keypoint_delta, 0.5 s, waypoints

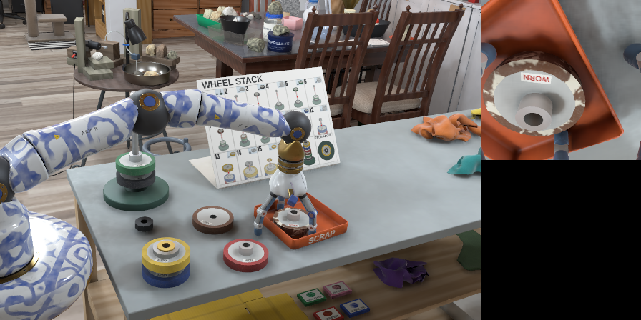R 147 715 1131, 0 100 1, -88 -1 47, 131, tips 0 -74 146, 63 36 147, -63 37 146. Base. Camera 732, 3 44 90, 100 -6 0

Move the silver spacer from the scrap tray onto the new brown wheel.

R499478500511500494490500505t500494500i506504500m494503500 B500500500
